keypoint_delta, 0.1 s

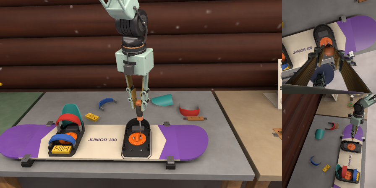R -24 468 709, 3 100 5, 90 -1 -44, 32. Camera 717, -2 51 86, 100 3 0

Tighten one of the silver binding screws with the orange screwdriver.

R504499499506500483486500520
